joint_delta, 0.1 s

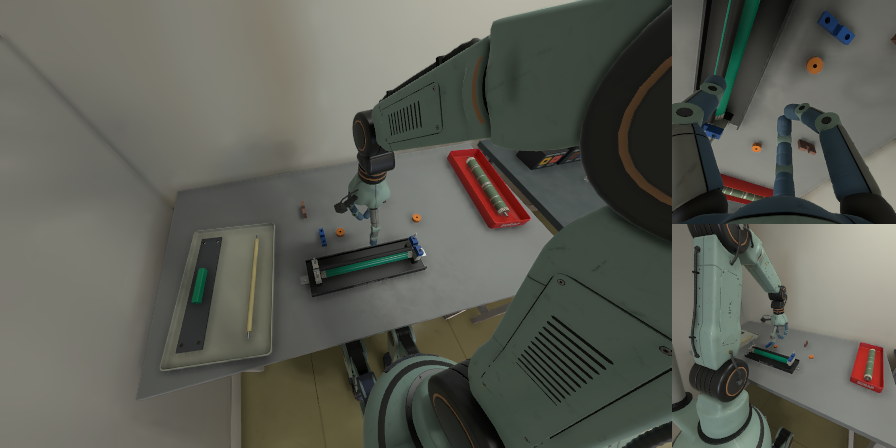R joints -6 2 117 -2 50 8, 370 35 109, 0 0 -100, 100 -2 0, 47, tips 0 -76 146, 8 4 147, -7 5 147. Torso joints 153. Base. Head -14 56. Camera 51 193 591, 54 -14 -83, -24 -97 0

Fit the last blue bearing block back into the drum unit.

R445549458491492560499t500500500i499500500m501499500 B500500500
